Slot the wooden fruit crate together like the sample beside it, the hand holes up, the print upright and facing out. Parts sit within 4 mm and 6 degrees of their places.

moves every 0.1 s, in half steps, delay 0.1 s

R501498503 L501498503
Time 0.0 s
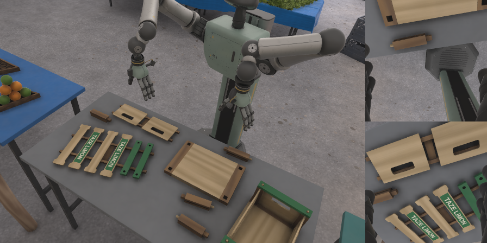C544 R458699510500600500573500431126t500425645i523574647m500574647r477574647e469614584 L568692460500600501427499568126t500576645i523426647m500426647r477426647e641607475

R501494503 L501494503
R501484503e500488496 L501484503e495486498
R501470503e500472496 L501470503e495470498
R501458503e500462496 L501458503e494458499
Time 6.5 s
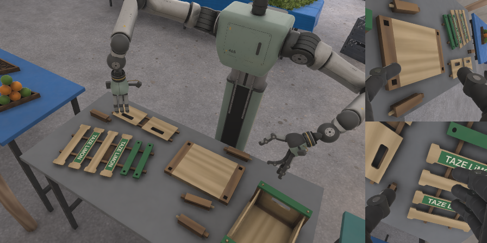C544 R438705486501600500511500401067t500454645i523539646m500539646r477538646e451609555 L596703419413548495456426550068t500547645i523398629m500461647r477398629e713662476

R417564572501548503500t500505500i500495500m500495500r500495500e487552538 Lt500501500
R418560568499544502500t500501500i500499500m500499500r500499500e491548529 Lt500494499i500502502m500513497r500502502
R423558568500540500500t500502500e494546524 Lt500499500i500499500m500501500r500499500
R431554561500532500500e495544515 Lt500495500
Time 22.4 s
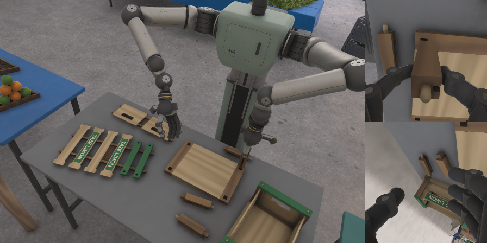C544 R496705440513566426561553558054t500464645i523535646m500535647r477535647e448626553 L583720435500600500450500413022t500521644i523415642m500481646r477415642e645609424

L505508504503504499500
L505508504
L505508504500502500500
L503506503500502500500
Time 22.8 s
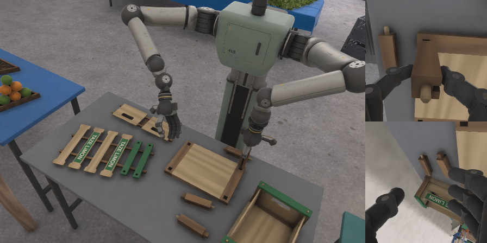C544 R496705440513566426561553558054t500464645i523535646m500535647r477535647e448626552 L584723436501600501449502414022t500521644i523415642m500481646r477415642e645610424

L503508503
L503510503
L503510503
L502510501e500516496
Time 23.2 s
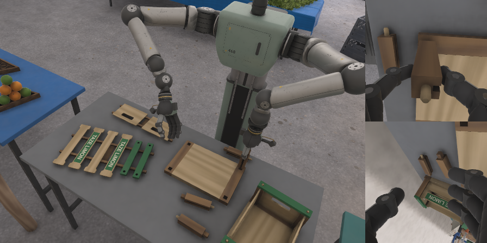C544 R496705440513566426561553558054t500464645i523535646m500535647r477535647e448626552 L584725437501600502448502415022t500521644i523415642m500481646r477415642e645611424

L502510501e500522496
L502510501e504522495
L502510501e499518497
L502510501e499512497
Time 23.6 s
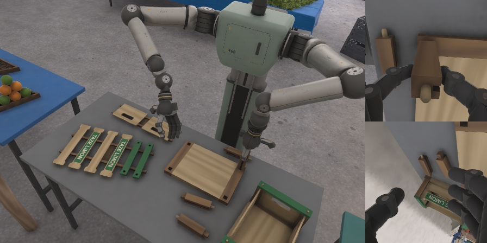C544 R496705440513566426561553558054t500464645i523535646m500535647r477535647e448626552 L584727436501600502448502415022t500521644i523415642m500481646r477415642e645615423

L501508503
L501508503
L502510501
L502510501
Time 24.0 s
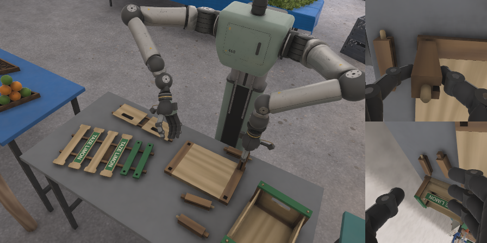C544 R496705440513566426561553558054t500464645i523535646m500535647r477535647e448626552 L584729436501600501448502415022t500521644i523415642m500481646r477415642e645617422

L502498501
hold
L502500501
hold
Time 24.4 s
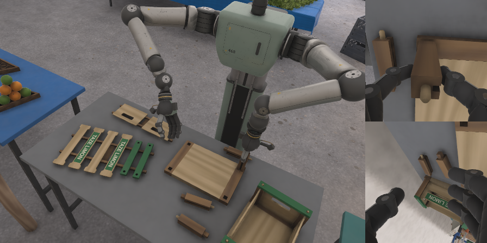C544 R496705440513566426562553558054t500464645i523535646m500535647r477535647e448626552 L584730436501600502448502415022t500521644i523415642m500481646r477415642e645618422

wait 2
Lt500476490m500538479
Lt500488496m500520492
Lt500501500m500501500
Lm500499500
hold
Lt500500499
Lt500501500m500499500
Lt500505500i500498499m500495500r500498499
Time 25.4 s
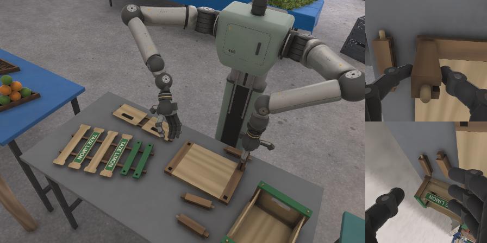C544 R496705440513566426561553558054t500464645i523535646m500535647r477535647e448626552 L584730436501600502448502415027t500523644i523415642m500478646r477415642e645618422

Lt500511501i500491494m500489500r500491494
Lt500514501i500488491m500488500r500488491
Lt500510501
Lt500505500
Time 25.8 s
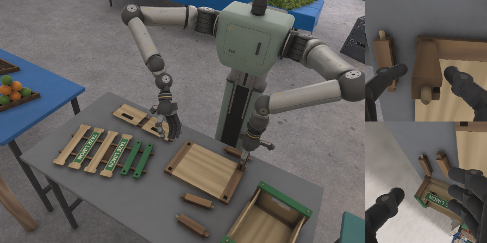C544 R496705440513566426561553558054t500464645i523535646m500535647r477535647e448626552 L584730436501600502448502415048t500534645i523408638m500468646r477408638e645618422

Li500495496r500495496
L502488501
L502472501i500494496r500494496
L501454503
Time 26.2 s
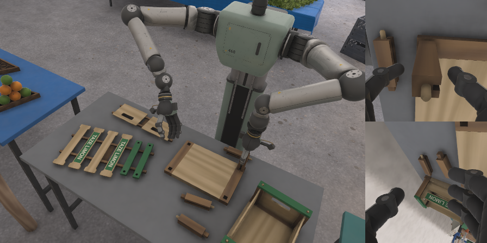C544 R496705440513566426561553558054t500464645i523535646m500535647r477535647e448626552 L584728436501600502448502415054t500537645i523406636m500465646r477406636e645617422

L501440503r500496496
L501436503i500494495r500494495
L501436503
R523504508504500502500 L497448481
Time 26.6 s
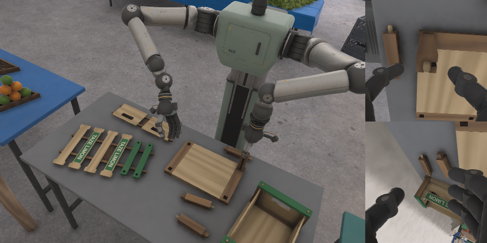C544 R496705440513566426561553558054t500464645i523535646m500535647r477535647e448626552 L584716436501600501448501415054t500537645i523399631m500465646r477399630e648611424

R558516517512498503500 L491460448e501476507
R592526524522496505500 L491470428e496482505
R611530526527496508500 L491474423e490486502
R622532531533496510500 L493476433
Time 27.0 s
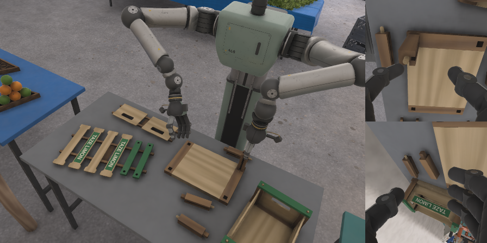C544 R510709444512574434559548565054t500464645i523535646m500535647r477535647e450624543 L582708425501600502448502415054t500537645i523397629m500465646r477397629e650606426

R622532531537496510500 L494482449500502500500
R626530533541494512500e609466341 L496486470
R621530533542494510500e627474355 L500494491
R621532533542494510500 L502498501
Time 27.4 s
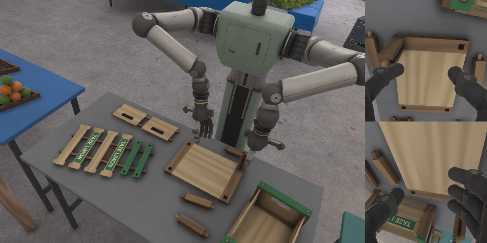C544 R537717451508590457553533579054t500464645i523535646m500535647r477535647e467617512 L580704415501600502447502415054t500537645i523397629m500465646r477397629e648604426

R624534532542494510500
R619534532538494508500
R611532531532494506500
R598530527526496505500 L498498504
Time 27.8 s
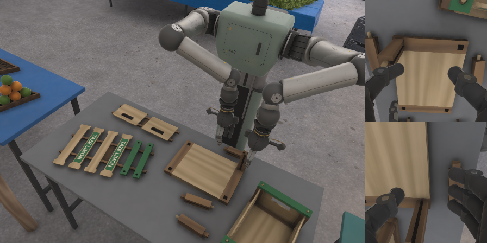C544 R563725458503599485548512587053t500464645i523535646m500535647r477535647e496618488 L581704415501600502447502415054t500537645i523397629m500465646r477397629e648604426

R583530525521496503500
R558532517513498501500
R532536512506498501500
R513526506e522512495
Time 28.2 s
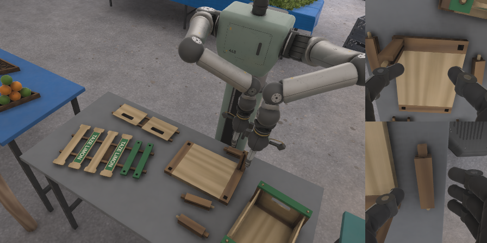C544 R579732463500600499546500589053t500464645i523535646m500535647r477535647e515625481 L581704415501600502447502415054t500537645i523397629m500465646r477397629e648604426

R503510503e505500498
R499500502500500500500
hold
hold
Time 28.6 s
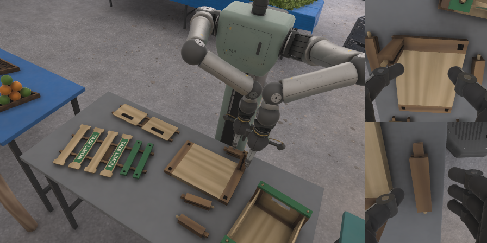C544 R580735463500600500545500589053t500464645i523535646m500535647r477535647e518627480 L580704415501600502447502415054t500537645i523397629m500465646r477397629e647604426

hold
hold
R497498503 L496498505
hold
hold
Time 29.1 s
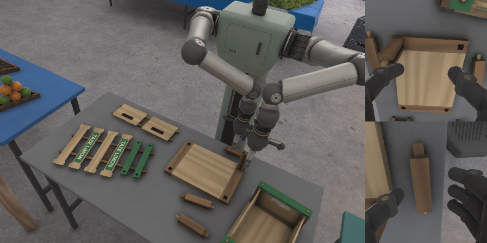C544 R580735463500600500545500589053t500464645i523535646m500535647r477535647e518627480 L580704415501600502447502415054t500537645i523397629m500465646r477397629e647604426

hold
R499502502t500501500
R499524497t500504500i500496500m500496500r500496500
R499548493t500508500i500493500m500493500r500493500
R500556496t500510500i500490500m500490500r500490500e504554500
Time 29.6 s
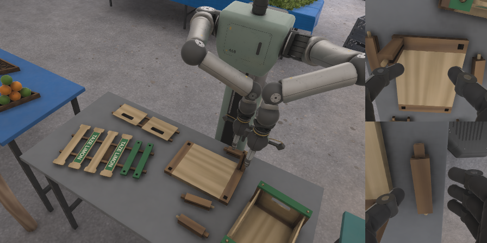C544 R579737463500600500545500589052t500464645i523534647m500534647r477534647e518629480 L580704415501600502447502415054t500537645i523397629m500465646r477397629e647604426

R500552500t500512500i500489500m500489500r500489500e497562503
R499544502t500512500i500488500m500488500r500488500e498550504
R499532502t500504499i500499500m500498500r500498500e500540504
R501518503t500513495i500494498m500494498r500494498
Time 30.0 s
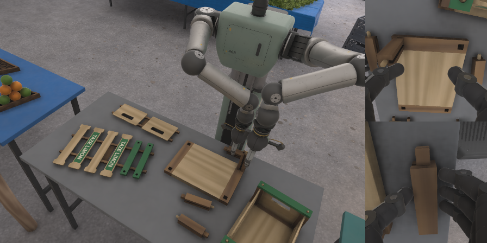C544 R579749461500600501545499589028t500476646i523522647m500522647r477522647e519640480 L580705415501600502447502415054t500537645i523397629m500465646r477397629e647604426

Rt500523490i500489496m500489496r500489496
Rt500528487i500485495m500485495r500486495
Rt500526488r500486495
Ri500484495m500485495r500485495
